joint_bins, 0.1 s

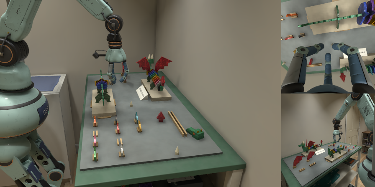R joints 5 19 110 1 47 -61, 450 -42 166, 0 0 -100, 57 82 0, 26, tips 0 -21 147, 18 11 147, -18 10 146. Torso joints 310. Base. Camera 449 -1036 514, 11 91 -39, 99 -11 1

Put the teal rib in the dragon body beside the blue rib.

133 133 121 129 131 137 48 128 128 128 128 128 128 128 128 128 128 128 128 128
